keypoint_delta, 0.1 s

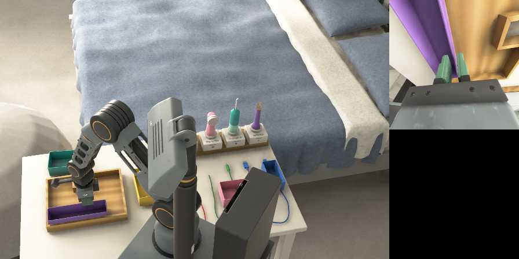R -349 1462 1124, 0 100 0, -21 0 98, 15. Base. Camera 2334, 2 70 72, 100 -3 0

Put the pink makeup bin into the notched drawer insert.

R525474512504500484496500517
